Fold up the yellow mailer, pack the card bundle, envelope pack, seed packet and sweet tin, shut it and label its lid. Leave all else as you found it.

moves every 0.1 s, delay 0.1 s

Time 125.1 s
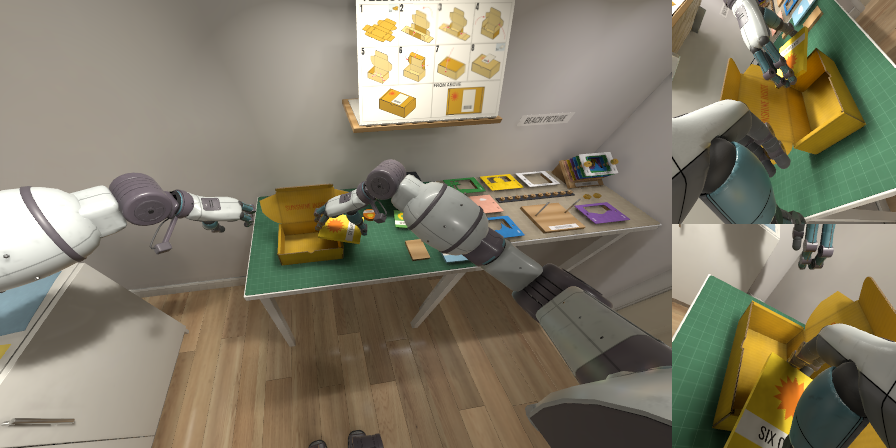C549 R499647374501599510401500513119t522481648i530636651m506635653e612619304 L421632365483591539409500459054t521479653i530405655m506405655e336559250 E491549

R446502500500480500500
R447501500500481500500t497509502m501492501
R462501500500487500500
R483501500500494501500
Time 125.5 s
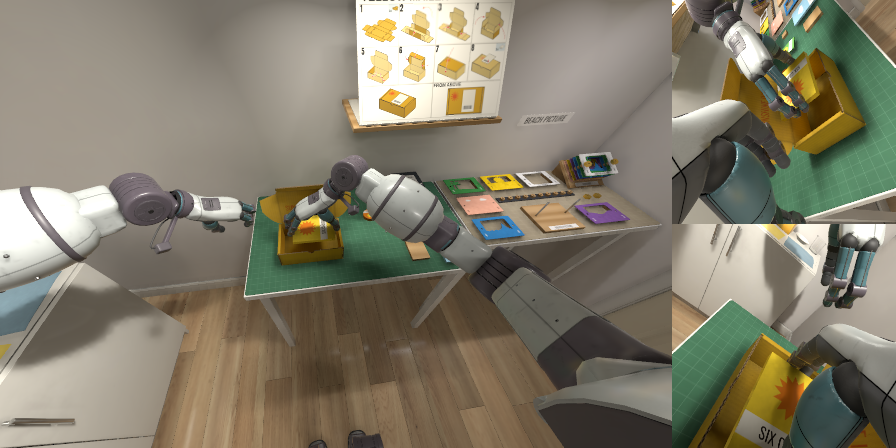C549 R479648374499599510401500488119t521480648i530636651m506635653e597619313 L421632365483591539409500459054t521479653i530405655m506405655e336559250 E491549

hold
R503499499
hold
R500515501t500509502
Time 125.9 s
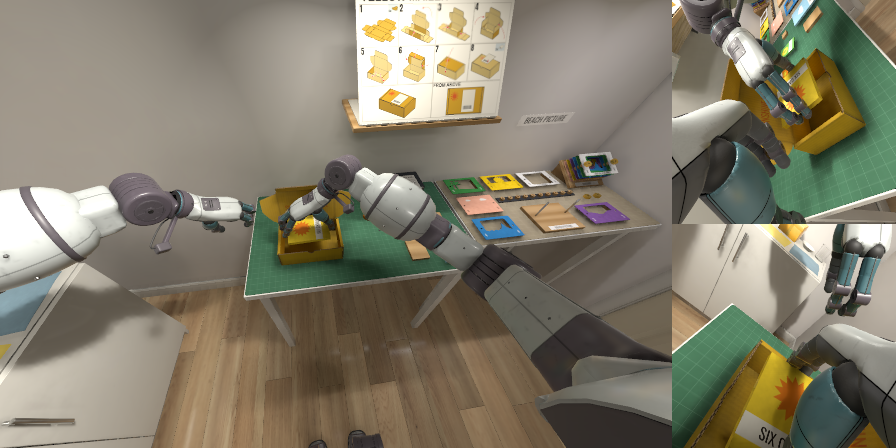C549 R478648374498599510401499486119t521480648i530636651m506635653e592619315 L421632365483591539409500459054t521479653i530405655m506405655e336559250 E491549

R500535502
R501545501
R501540501
R501529500
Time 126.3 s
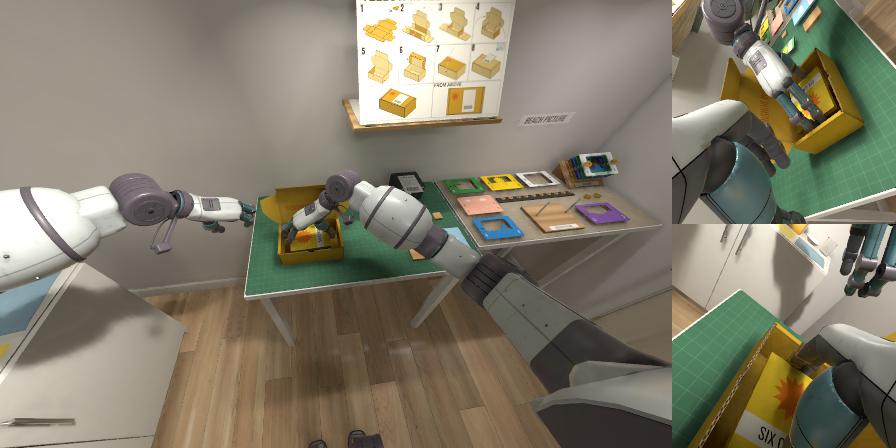C549 R478662375498600510401499486119t522480648i530636651m506635653e592623311 L421632365483591539409500459054t521479653i530405655m506405655e337559250 E491549

R500520499t499508502i499488504m500493501
R499510500t499504501i499495502m500497501
Rt500500499i500501500m500501500
R500501500
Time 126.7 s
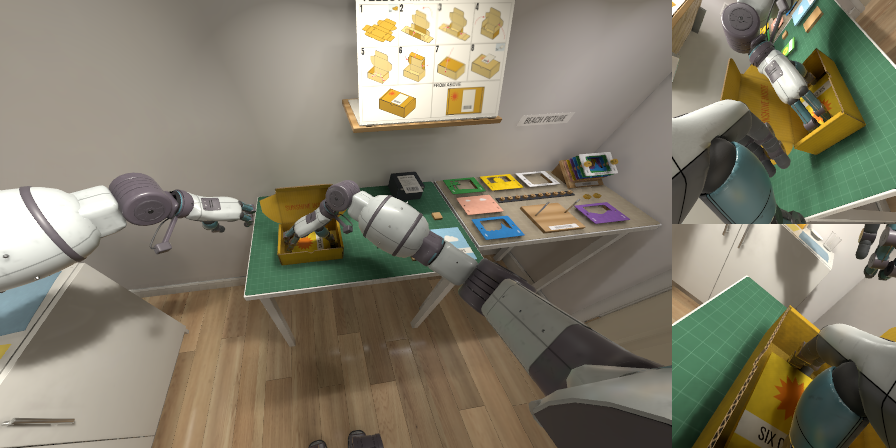C549 R478669375498599510401499486119t522480648i530637651m506635653e591626309 L421632365483591539409500459054t521479653i530405655m506405655e336559250 E491549

Rt500499499m500501499
Rt500499500i500501499m500501499
Rt500498499i500503498m500502498
Rt502495497i500507495m500505496
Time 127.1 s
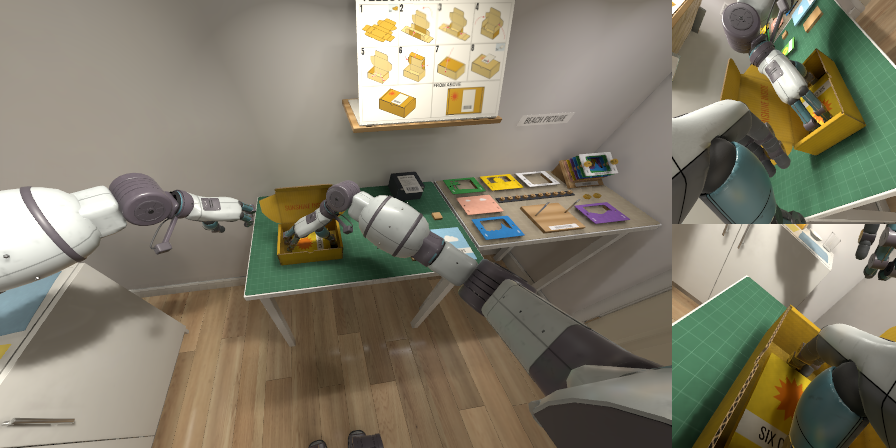C549 R478669375497599510401499486119t522478647i530636651m506637652e591626309 L421632365483591539409500459054t521479653i530405655m506405655e336559250 E491549

Rt501494496i500510493
Rt499497498i500511492
Rt500501500i500502496m500501499
Rt501503502i500497501
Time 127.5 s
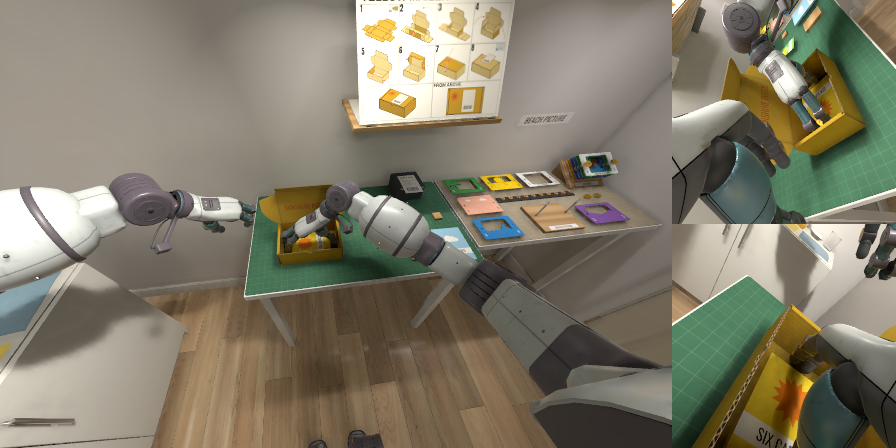C549 R478669375498599510401499486119t522473644i530645645m506641648e591626309 L421632365483591539409500459054t521479653i530405655m506405655e336559250 E491549

hold
Rt499501501
hold
R500499500t498499499i500501499m500502499
R500483500t499495496i500505496m500505496
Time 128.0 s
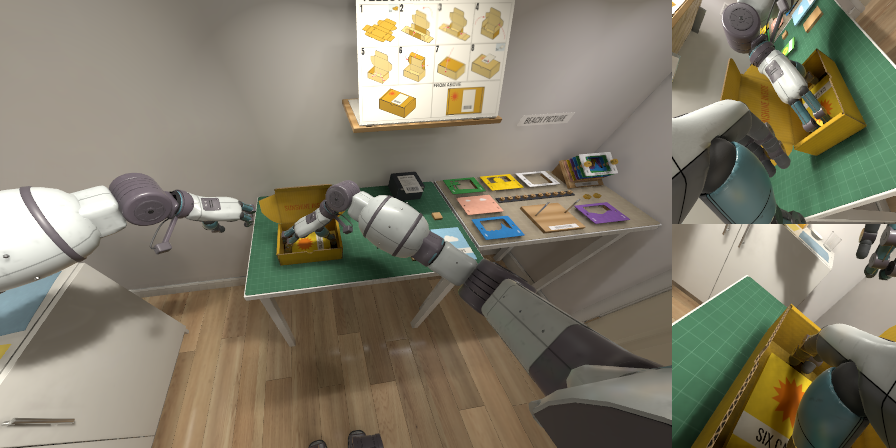C549 R478669375498599510401499486119t522475646i530641647m506641648e591626309 L421632365483591539409500459054t521479653i530405655m506405655e336559250 E491549

R501461500t498492495i500508493m500508493
R503448500500501500500t498493496i500508494m500507494
R506449498500502499500t500494497m500508495
R519464498500507499500t501496498i500502499m500503499
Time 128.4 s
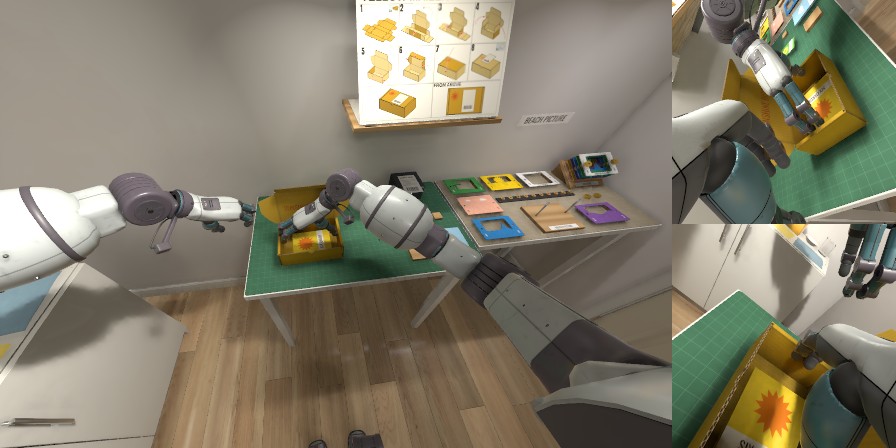C549 R478656375497599511401499487119t520469641i530648641m506648642e593622312 L421632365483591539409500459054t521479653i530405655m506405655e336559250 E491549

R535480500500513500500t501498499m500501500
R548494500499517500500
R553498499499519501500m500499500
R554500499500519500500
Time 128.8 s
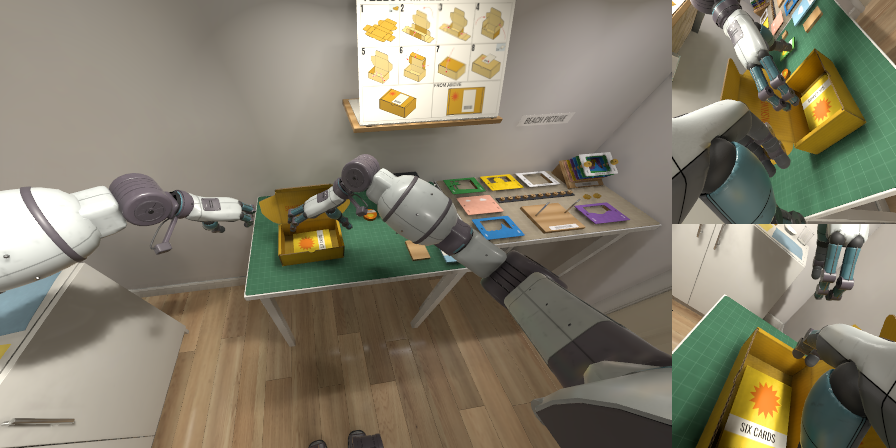C549 R491645374500599511400500503119t521465640i530650640m506651641e605619308 L421632365483591539409500459054t521479653i530405655m506405655e337559250 E491549

R553501500500519500500
R552500500500520500500
R553501500500520500500
R554502500500519499500
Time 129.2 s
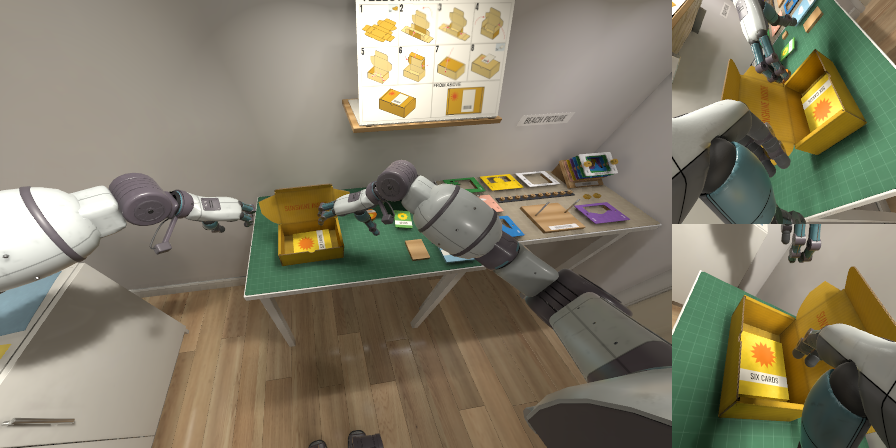C549 R514645374502599510405499532119t521465640i530650640m506650641e623617295 L421632365483591539409500459054t521479653i530405655m506405655e336559250 E491549

R554504501500519499500
R555506501500519500500
R555507501500519500500
R556508501500519499500
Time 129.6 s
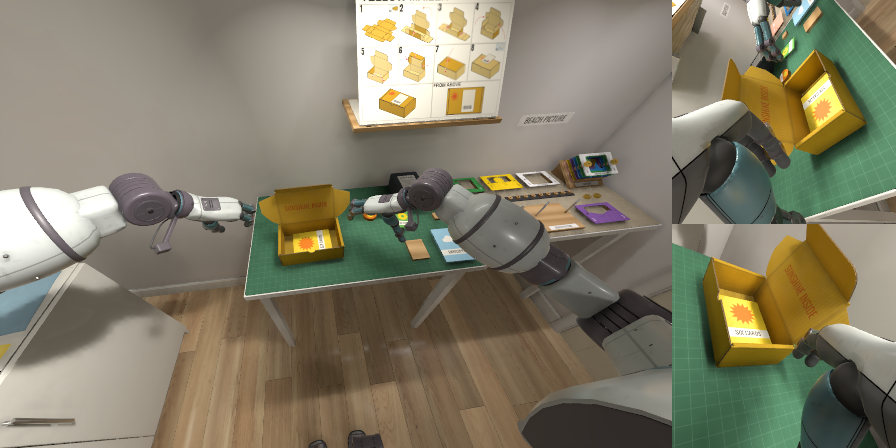C549 R540647374505600509420499560119t521465640i530650640m506650641e642610278 L421632365483591539409500459054t521479653i530405655m506405655e336559250 E491549

R556508501500520499500
R556508501500520499500
R556508501500519500500
R556509501500519499500
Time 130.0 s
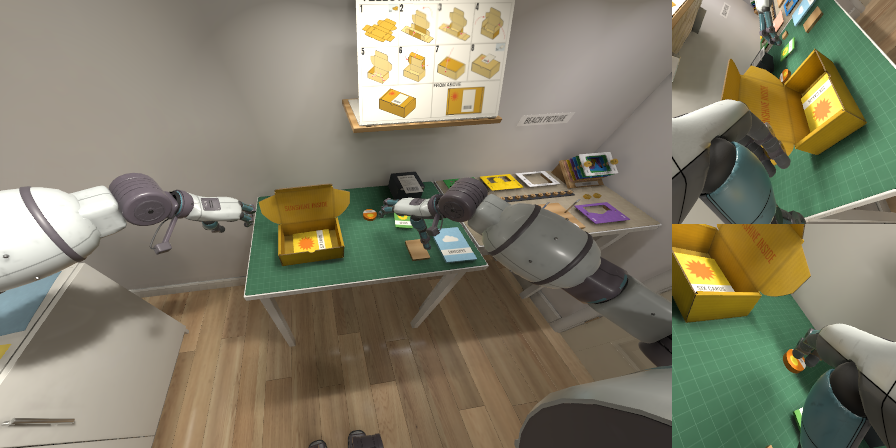C549 R561650375507600507438499578119t521465640i530650640m506650641e651604268 L421632365483591539409500459054t521479653i530405655m506405655e336559250 E491549

R556509501500519499500e520477478
R556508501500519499500
R557508501500519499500
R557508502500520499500
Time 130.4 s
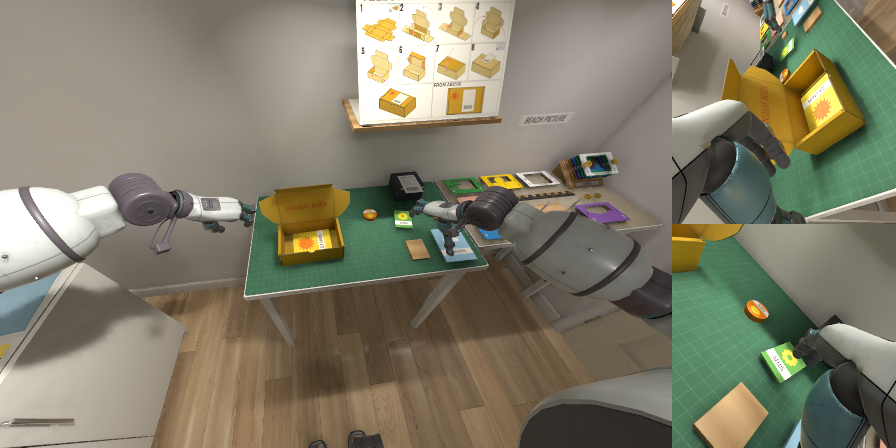C549 R584653375509600504462500593119t521465640i530650640m506650641e660594258 L421632365483591539409500459054t521479653i530405655m506405655e336559250 E491549

R555508501500520499500
R539506501500514499500
R517503500
hold
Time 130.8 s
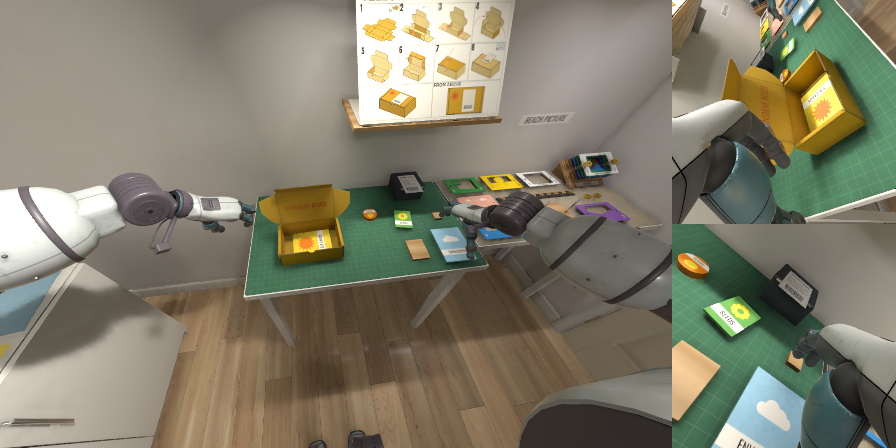C549 R606656375509600501487500599119t521465640i530650640m506650641e664587251 L421631365483591539409500459054t521479653i530405655m506405655e336559250 E491549

R499500500
hold
R500500500
R500505500
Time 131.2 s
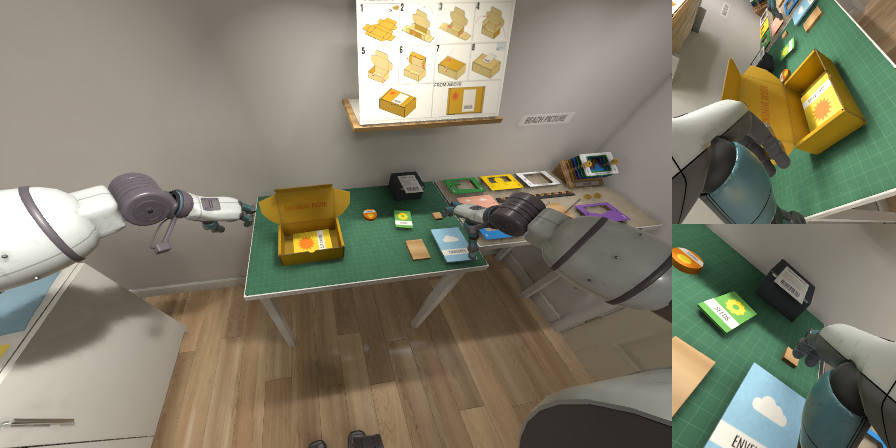C549 R607656375510599501488500599119t521465640i530650640m506650641e664587251 L421631365483591539409500459054t521479653i530405655m506405655e336559250 E491549

R500521500
R499534500t501502501i500498502m500498502
R499533500i500498501m500499500
R499523500t500499499
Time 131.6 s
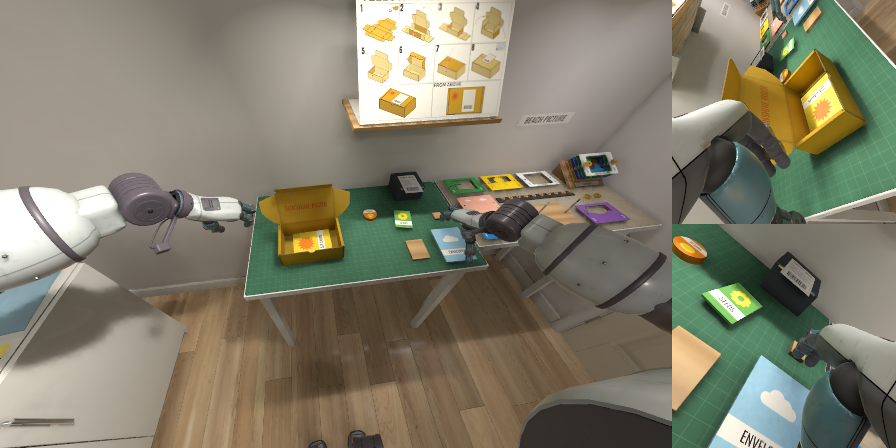C549 R607664375510599501488500599119t521465640i530650640m506650641e662592250 L421631365483591539409500459054t521479653i530405655m506405655e336559250 E491549

R500511500t499500500i500499501m499500500
Rt500503502i500497502m500498501
Rt500508505i500494503m500496502
Rt500500499i500499501m500499501
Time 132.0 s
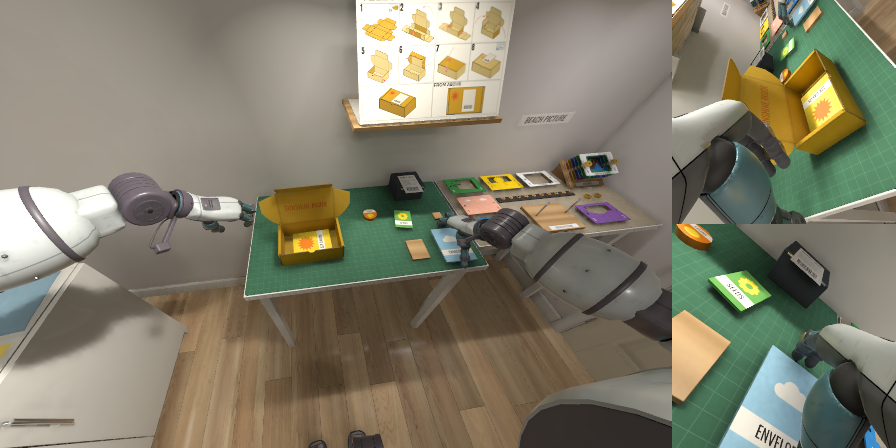C549 R606670376510599501488500599119t521467641i530647642m505649642e660596250 L421631365483591539409500459054t521479653i530405655m506405655e336559250 E491549

Rt500501500i500497503m500497504
Rt500503502i500495505m500495506
Rt500507505i500490507m500491507
Rt500510507i500494504m500489507
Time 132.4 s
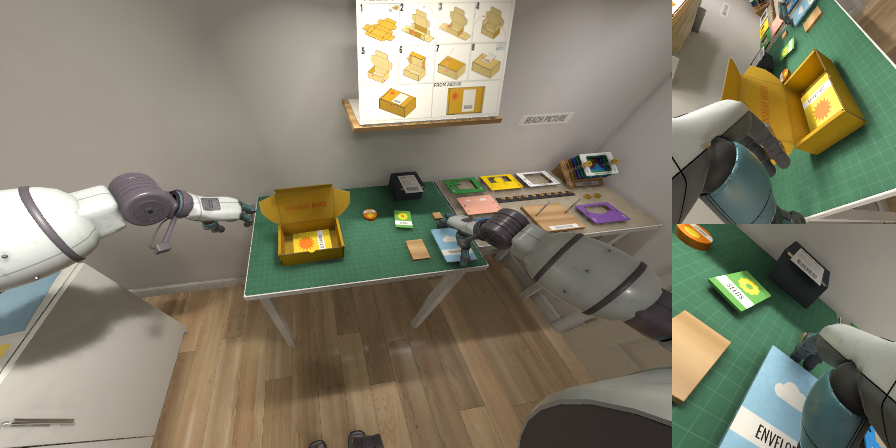C549 R606670376510599501488500599119t521472644i530641647m506643647e660596250 L421631365483591539409500459054t521479653i530405655m506405655e336559250 E491549

Rt500507504i500498500m500494503
Rt501499498i500496502m500499500
Rt501503499i500493503m500498499
Rt501508501i500489504m500496500
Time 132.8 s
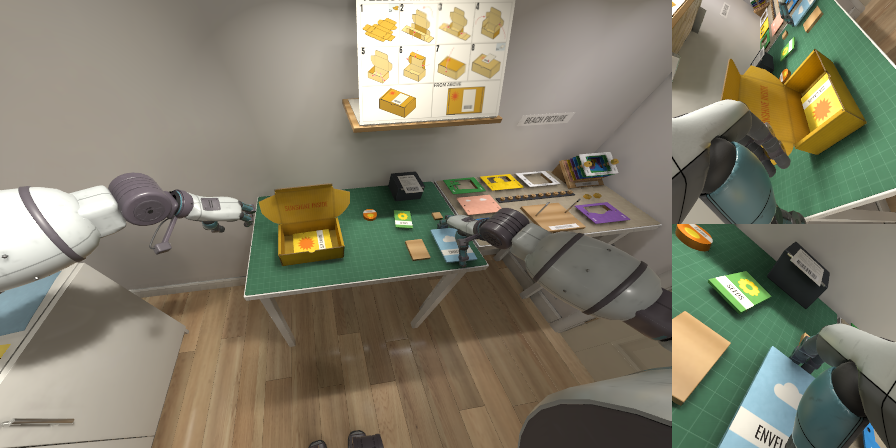C549 R607669376510599501488500599119t521474646i530639648m506638651e660596250 L421631365483591539409500459054t521479653i530405655m506405655e336559250 E491549

Rt500513504i500488504m500496501
Rt499511504m500496501
hold
hold
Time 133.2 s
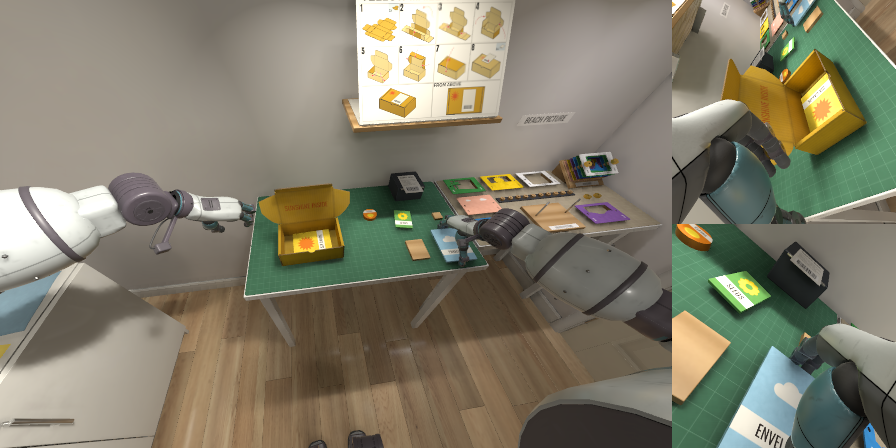C549 R606669376510599502488500599119t522477646i530638649m506637650e660596250 L421631365483591539409500459054t521479653i530405655m506405655e336559250 E491549

hold
R499485501
R496471501500498500500
R486467501500495500500
R474476499499491500500
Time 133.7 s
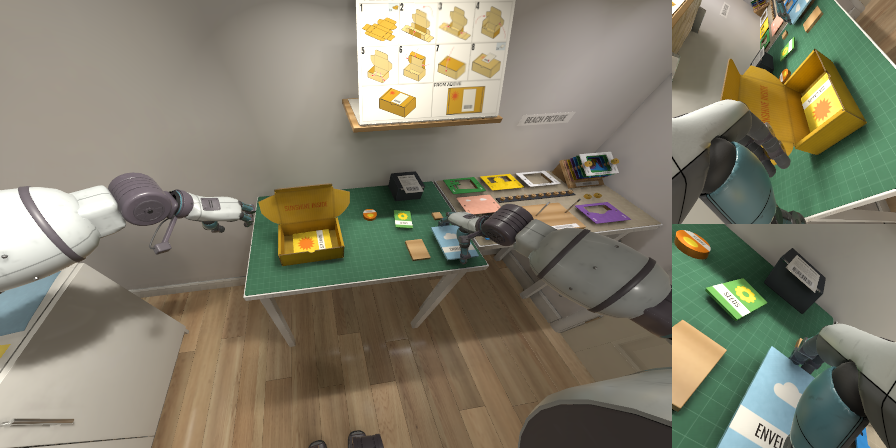C549 R606663376510599502487499599119t522477647i530638649m506637650e662593250 L421631365483591539409500459054t521479653i530405655m506405655e336559250 E491549

R460484499499486500500
R451489500500483500500
R447492500500482501500
R447491500500481501500
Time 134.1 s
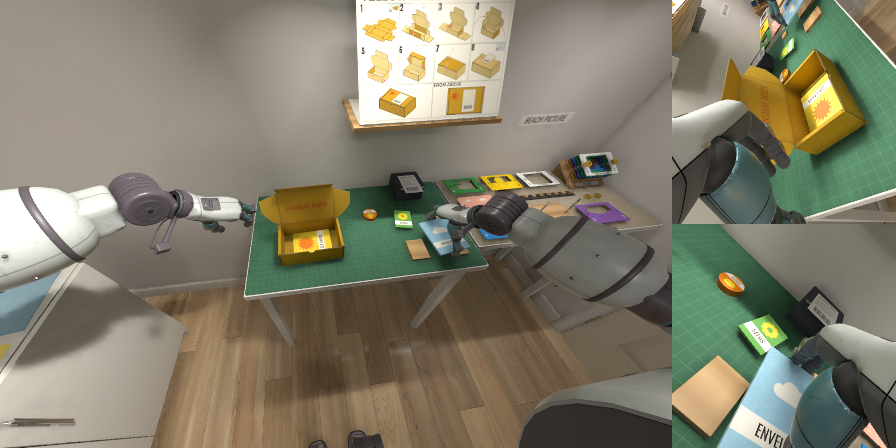C549 R590656375510599503469500595119t522478647i530638649m506637650e660593256 L421631365483591539409500459054t521479653i530405655m506405655e336559250 E491549

R447490499500481501500
R447491499500482501500
R447492500500482501500t498508502m500495501
R447492500500482500500
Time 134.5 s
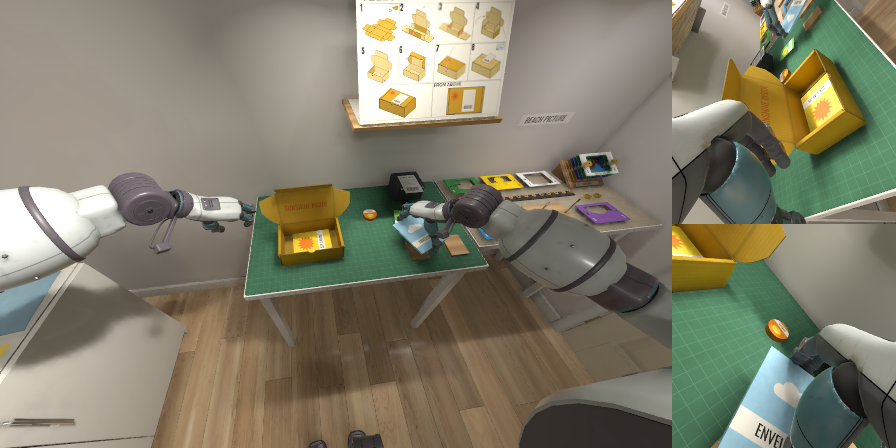C549 R565652375508599506442500581119t522478647i530638649m506637650e651603268 L421631365483591539409500459054t521479653i530405655m506405655e336559250 E491549

R447491499500481500500
R447491499499481501500
R447491499499482501500
R447493499500482501500
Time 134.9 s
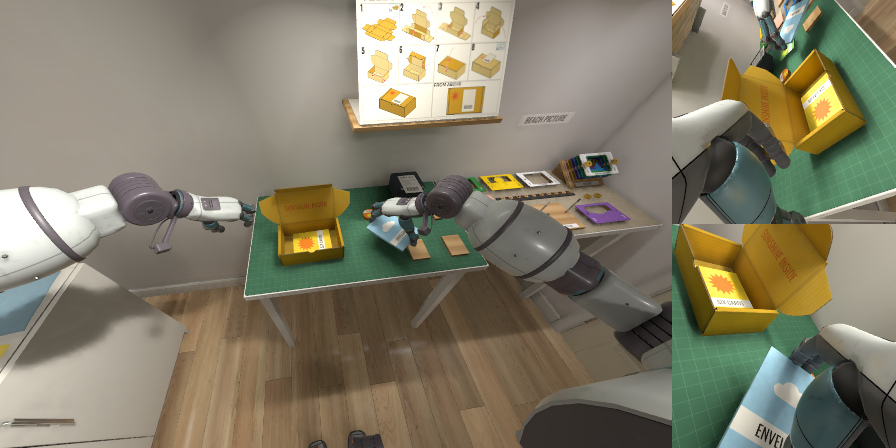C549 R546649375507599508424500565119t521478647i530638649m506637650e644608277 L421631365483591539409500459054t521479653i530405655m506405655e336559250 E491549

R448495499500482501500
R449497500500482501500
R449499500500482500500
R449501500500482500500
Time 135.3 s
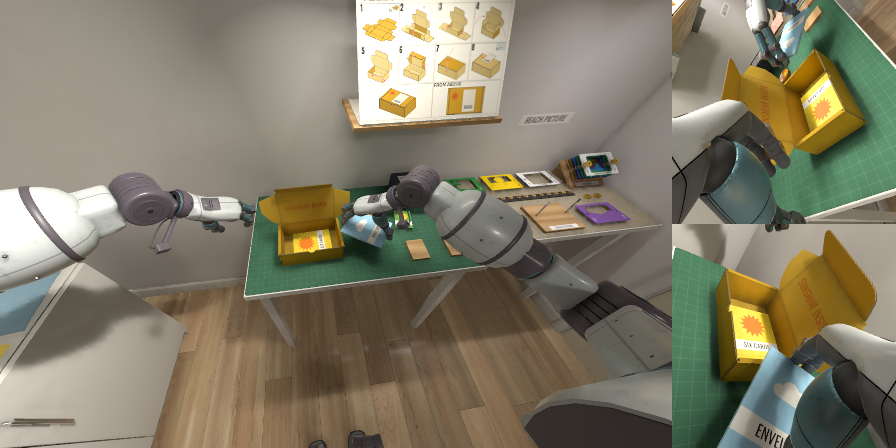C549 R523647374504599510409500542119t521478647i530638649m506637650e630614290 L421631365483591539409500459054t521479653i530405655m506405655e336559250 E491549

R449502500500482500500
R449502500500481501500
R450503500500481501500
R450503500500482500500
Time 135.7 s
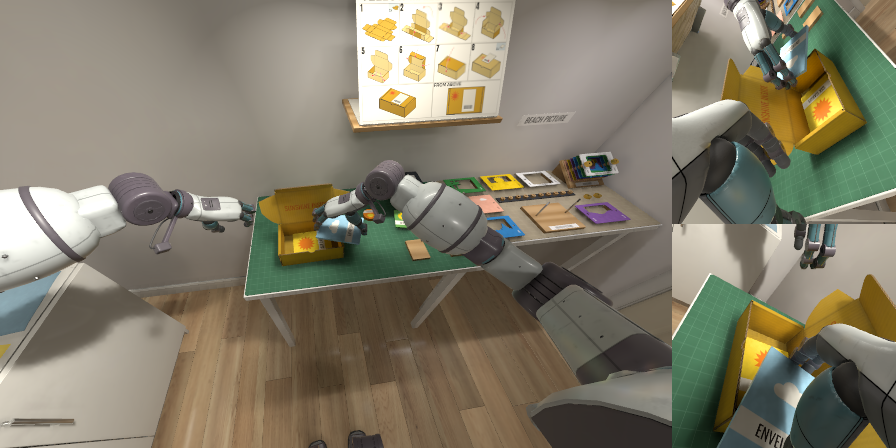C549 R502647375502599510401500516119t521478647i530638649m506637650e614618302 L421631365483591539409500459054t521479653i530405655m506405655e336559250 E491549

R450502500500482500500
R453501500500483500500
R470501500500490500500
hold
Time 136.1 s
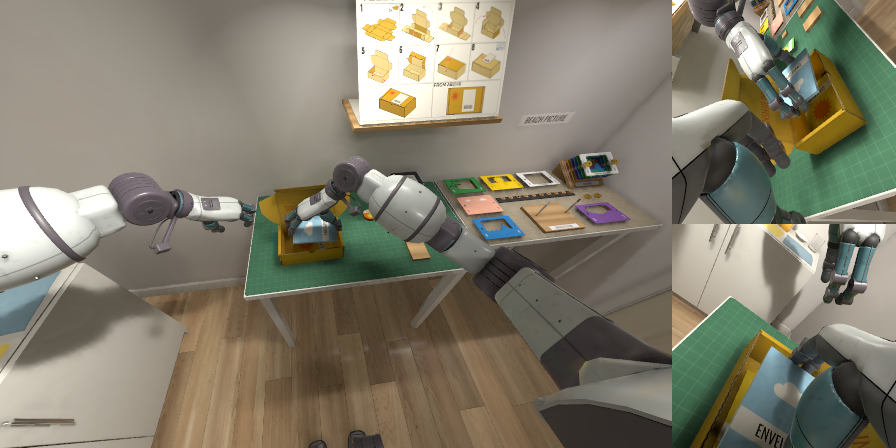C549 R481649375499599510401500489119t521478647i530638649m506637650e596619313 L421631365483591539409500459054t521479653i530405655m506405655e336559250 E491549

R500500499500500501500
hold
R501503500
R500519503500498500500
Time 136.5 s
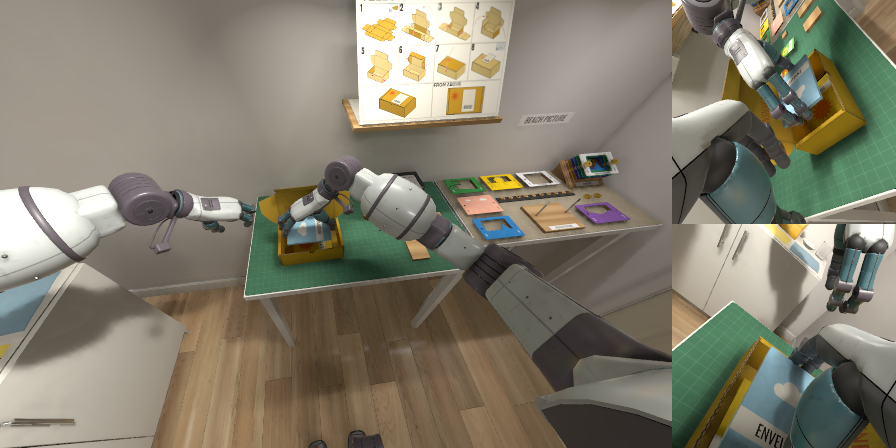C549 R478649375498599510401500486119t521478647i530638649m506637650e593619315 L421631365483591539409500459054t521479653i530405655m506405655e336559250 E491549

R499536504500497500500
R499540502500497500500t499507501i499488504m501495501
R501534501
R501524500
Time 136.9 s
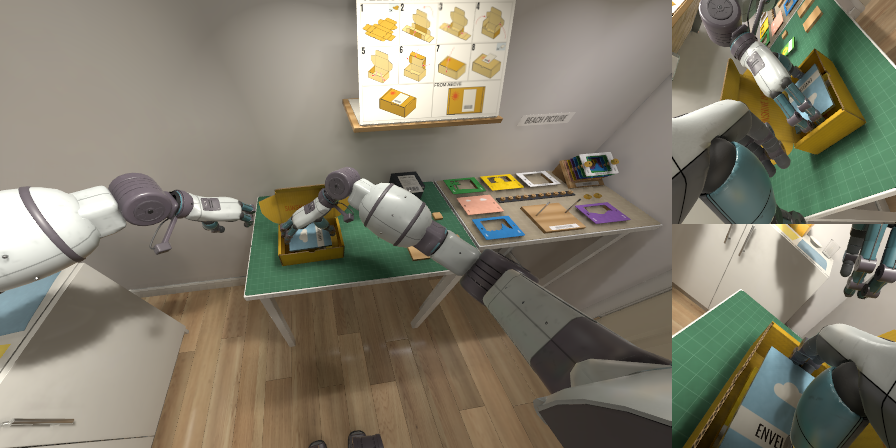C549 R478661376498599510401500483119t521478647i530638649m506637650e592622312 L421632365483591539409500459054t521479653i530405655m506405655e336559250 E491549

R500516499t501505502i499491503m500496501
R499507499t499502501i500497501m500499500
R500503499t499500500i500501500m500501500
R500500500t499500499m500501499
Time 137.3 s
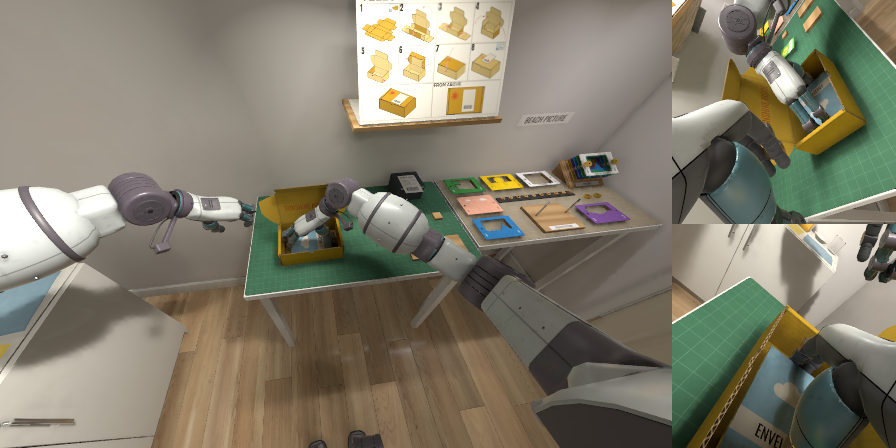C549 R478668376498599510401500483119t522477646i530638649m506637650e591624310 L421631365483591539409500459054t521479653i530405655m506405655e336559250 E491549

Rt500499499i500500499m500501499
Rt500499499i500499499
Rt500498499i500502498m500503498
Rt502496498i500504497m500504497
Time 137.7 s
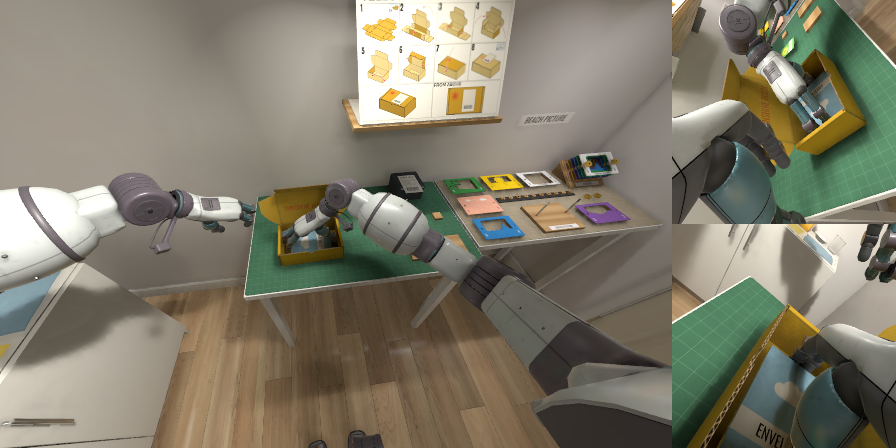C549 R478668376498599510401500483119t521475645i530640647m506639649e591624310 L421631365483591539409500459054t521479653i530405655m506405655e336559250 E491549

Rt499496497m500504496
Rt499499499i500501499m500503497
Rt499501500m500503498
Rt500501501
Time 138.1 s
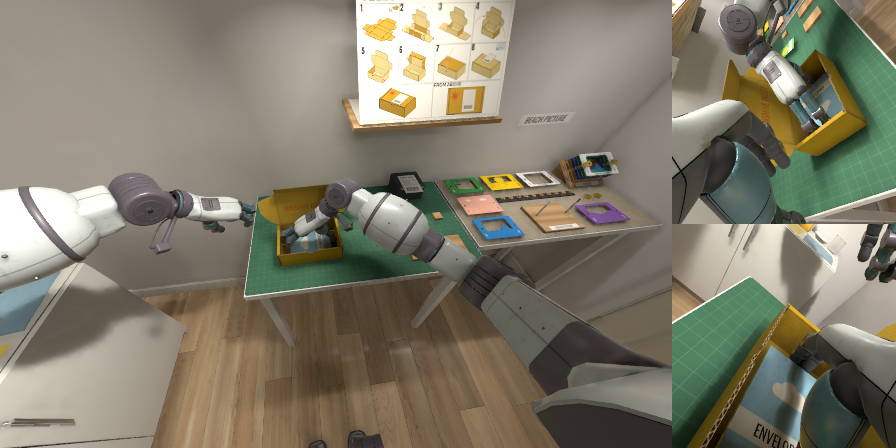C549 R478668376498599510401500483119t521472643i530644645m506642646e591624310 L421631365483591539409500459054t521479653i530405655m506405655e336559250 E491549

Rt501501501m500502500
Rt500500501
hold
R500496500t500501500i500498501
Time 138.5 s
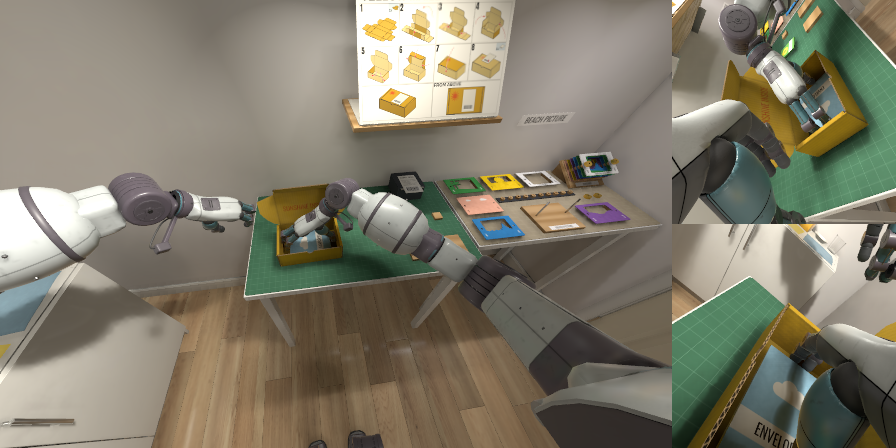C549 R478668376498599510401500483119t521474644i530644645m506644646e591624310 L421631365483591539409500459054t521479653i530405655m506405655e336559250 E491549

R500477500t500504503i500495504m500496504
R501456500t500508505i500492506m500492506
R506449500500501500500t500510506i500490506m500489506
R514457500i500489505m500489505
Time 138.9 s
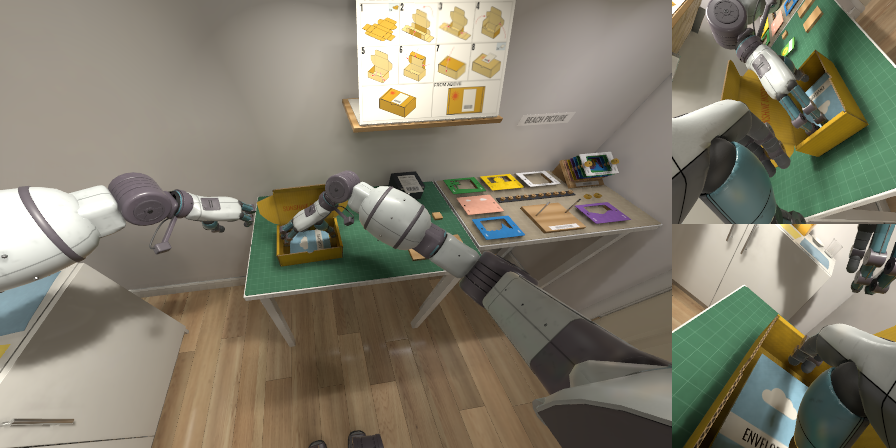C549 R478659376498599511401500483119t521477647i530639649m506641649e592622312 L421631365483591539409500459054t521479653i530405655m506405655e336559250 E491549

R530475502499502500500t500507503i500489504m500489503
R544491505499503500500t500508503i500489502m500489502
R554502507499503500500t500510502m500490501
R557504507500503500500t500509501i500492500m499490500
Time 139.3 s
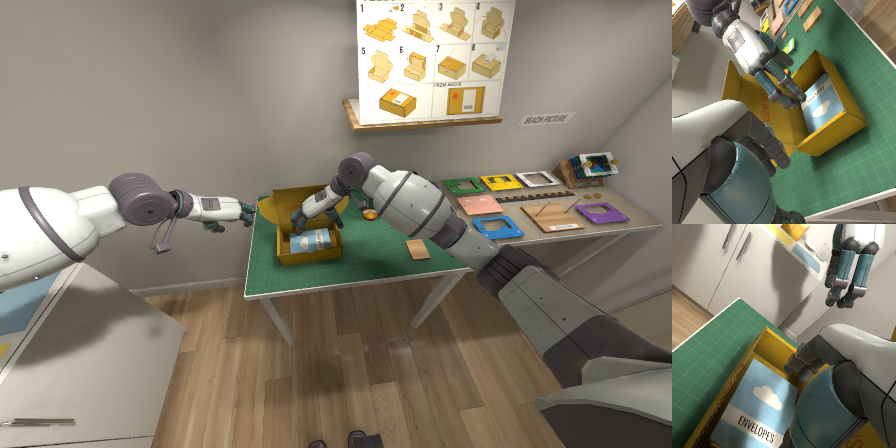C549 R490647376498599511401500486118t521487652i530625654m506626654e602617312 L421632365483591539409500459054t521479653i530405655m506405655e337559250 E491549

R557504507500503500500t500507500i500492500m499490500
R556503507499503500500t500506500m500495500
R555504510499503500500t500505500i500494500m500495500
R554506513500504499500t500505500i500496500m500496500
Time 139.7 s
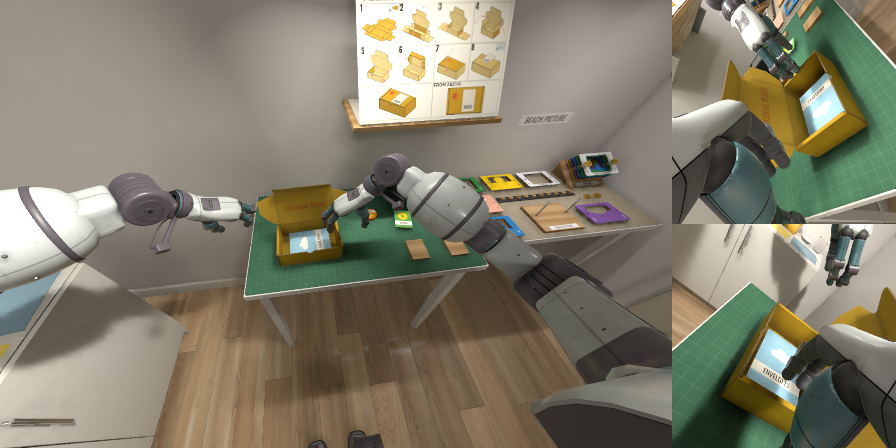C549 R513648379498599511401499490096t521498653i530615654m506614654e618613304 L421631365483591539409500459054t521479653i530405655m506405655e336559250 E491549

R552508517500504499500t500505500
R550509521499504499500t500501500i500498500m500499500
R548510525499505500500t500506500i500495500m500498500
R547510528500505500500t500501500i500499500m500499500e510490497
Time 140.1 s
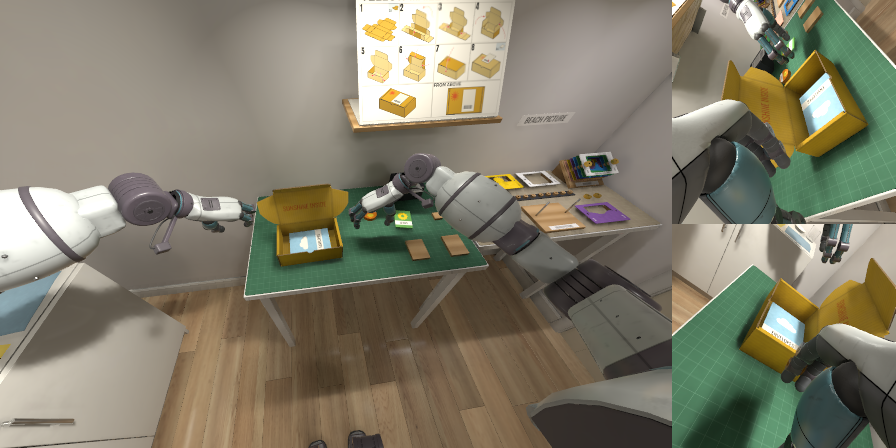C549 R535651386499599510400499496087t521503653i530611654m506611654e628610298 L421631365483591539409500459054t521479653i530405655m506405655e336559250 E491549

R546511529500505499500t500502500i500501500
R547510530501505499500
R547512529500505499500
R544511527500505499500
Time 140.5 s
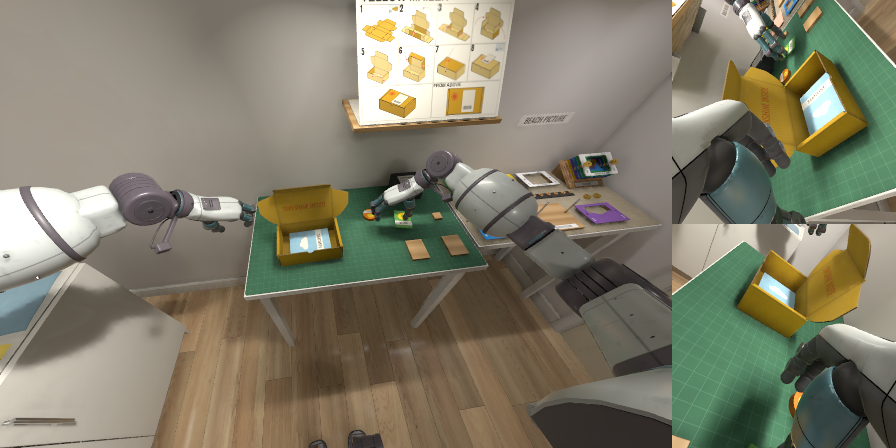C549 R556656398499599510400499503084t521506653i530610654m506610654e631607297 L421632365483591539409500459054t521479653i530405655m506405655e336559250 E491549

R527506517
R509502506
hold
hold
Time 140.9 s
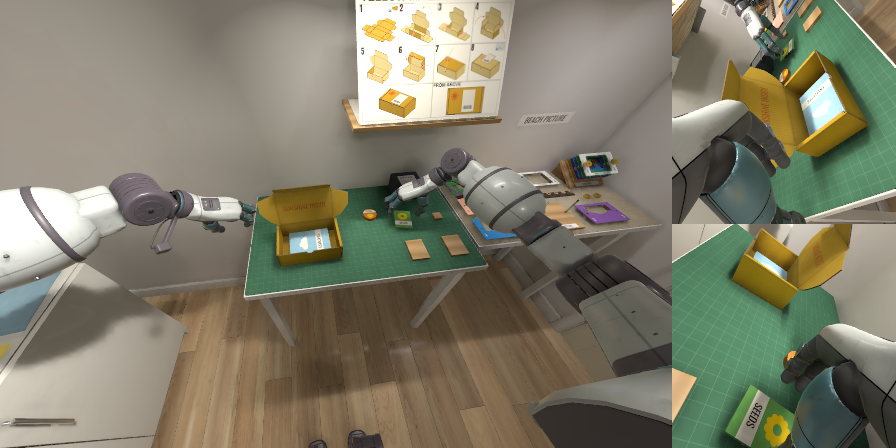C549 R568658406500600510400499507084t521506653i530610654m506610654e630606298 L421632365483591539409500459054t521479653i530405655m506405655e336559250 E491549

hold
hold
R501512501
R502522501500501500500t500501500i500498500m500498500
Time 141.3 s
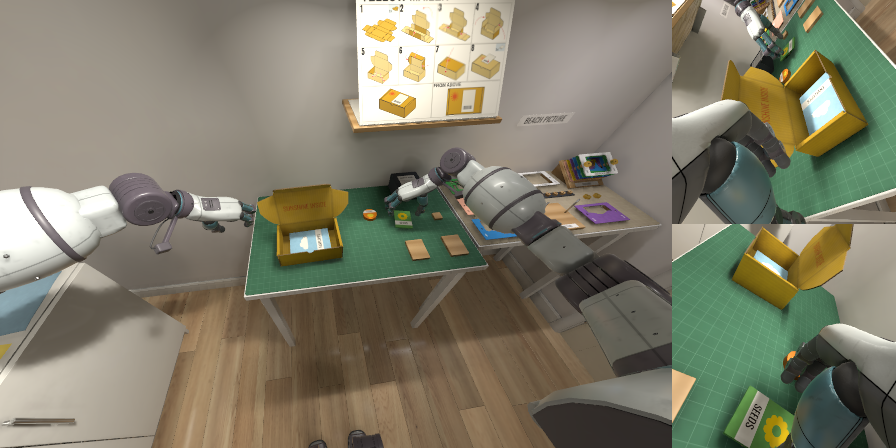C549 R568658406501599510400500507084t521506653i530610654m506610654e631605299 L421632365483591539409500459054t521479653i530405655m506405655e336559250 E491549

R501526500t500503500i500497500m500499500
R501520500t500507500i500495500m500498500
R500512500t500501500i500499500m500499500
Ri500501500
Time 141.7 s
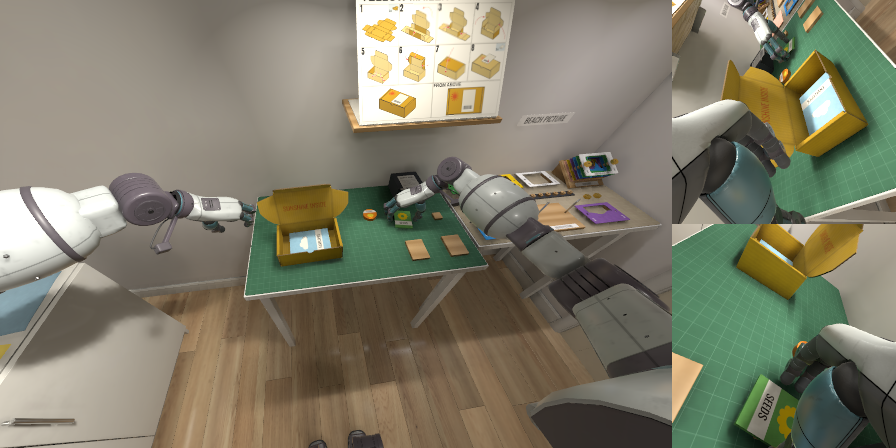C549 R568667406500600510400500508079t521509653i530607654m506609654e629609298 L421632365483591539409500459054t521479653i530405655m506405655e336559250 E491549

Rt500501500i500498500m500498500
Rt500505500i500493500m500495500
Rt500509500i500490500m500492500
Rt500511500i500489500m500490500
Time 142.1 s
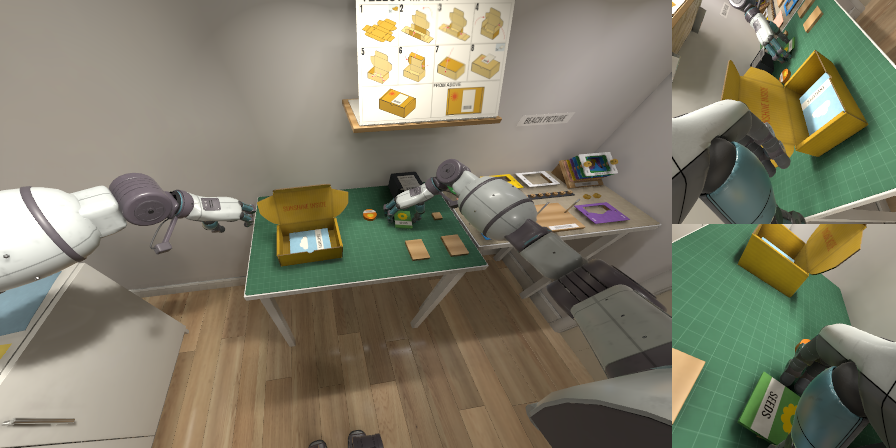C549 R568668406500599510400500508074t521511653i530605654m506606654e628609298 L421632365483591539409500459054t521479653i530405655m506405655e336559250 E491549

Rt500509500i500495500m500494500
Rt500497500i500501500m500499500
Rt500502500i500498500
Rt501506500i500495500m500499500
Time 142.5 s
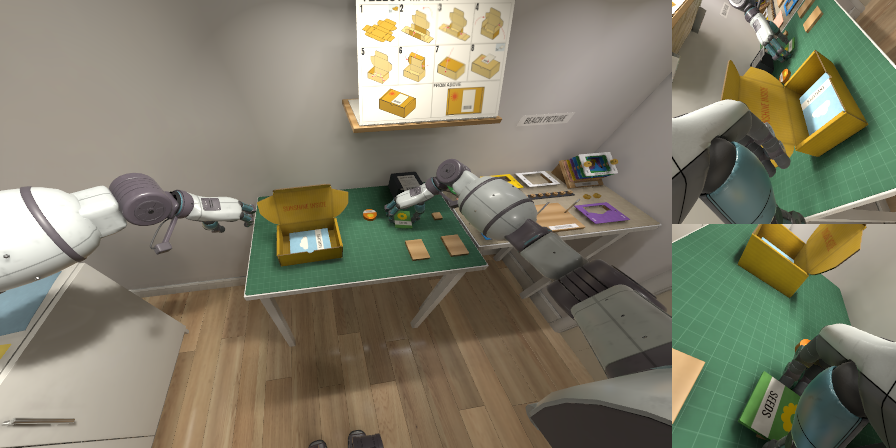C549 R568668406500599510400499508064t521515654i530599654m506599655e628609298 L421632365483591539409500459054t521479653i530405655m506405655e336559250 E491549

hold
Rt500507499m500497499
Rt500507499i500494499
hold
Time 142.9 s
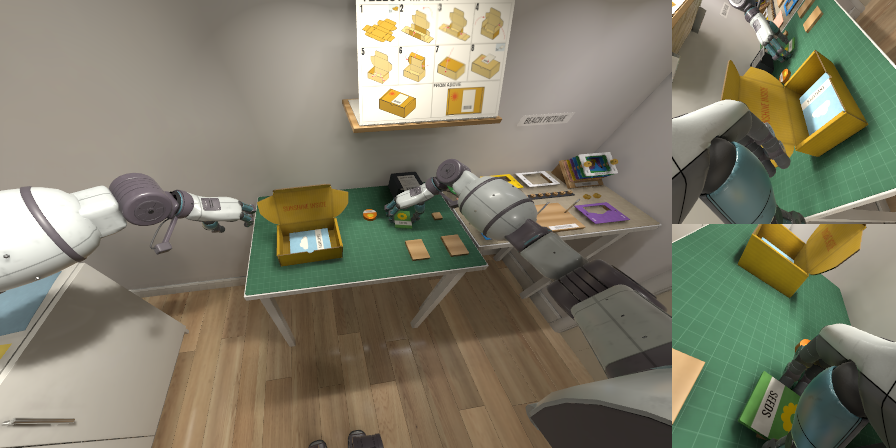C549 R568668406500599510400499508062t521516653i530599655m506599654e628609298 L421632365483591539409500459054t521479653i530405655m506405655e336559250 E491549

Ri500494500m500497500
R499498500
R495486497
R488474493500499500500
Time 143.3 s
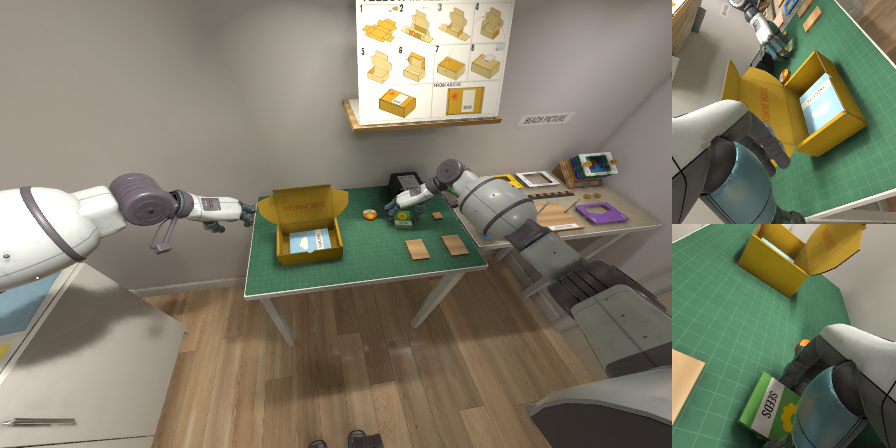C549 R568668406500600510400500508062t521516653i530598655m506598655e628609298 L421632365483591539409500459054t521479653i530405655m506405655e336559250 E491549

R476471485501497500500e508492499
R464478477500496500500e506496498
R457483473500495500500
R454484472500495501500
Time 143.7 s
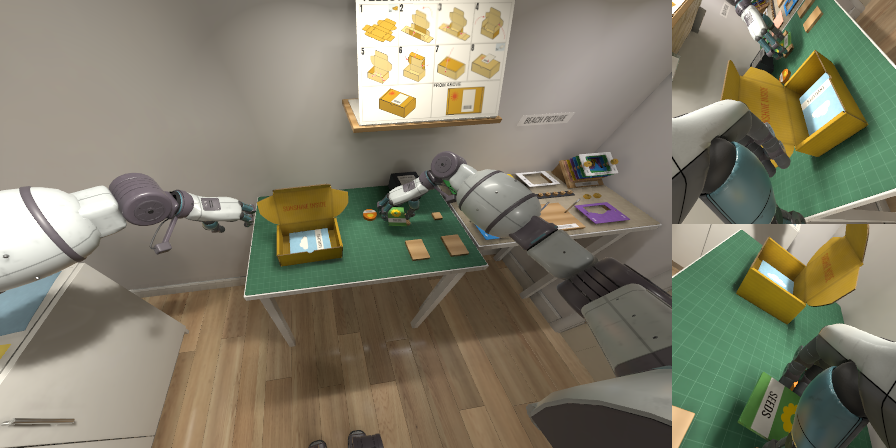C549 R556657399501599511400500504062t521516653i530598655m506598655e631606297 L421632365483591539409500459054t521479653i530405655m506405655e336559250 E491549

R453484471500495501500
R453485471499495500500
R452487473499495500500
R450489477500495501500
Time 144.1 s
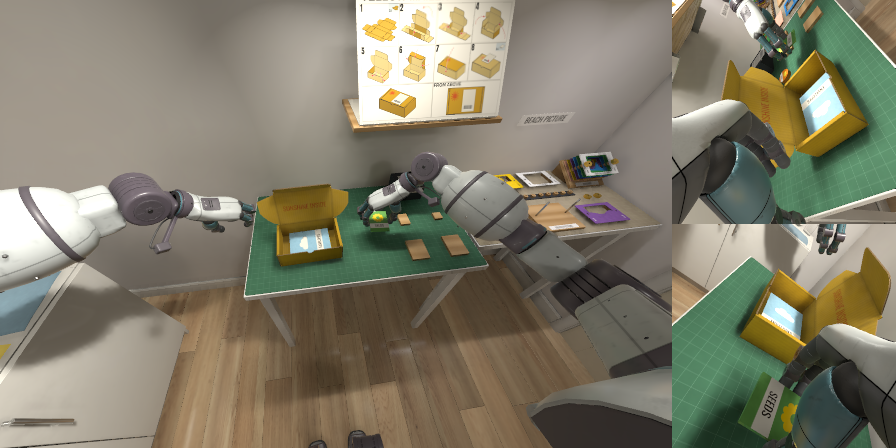C549 R534650385500599511400501496062t521516653i530598655m506598655e628609298 L421631365483591539409500459054t521479653i530405655m506405655e336559250 E491549

R447492482500496501500
R446495487499496501500
R444498490499496501500
R443499492500496501500
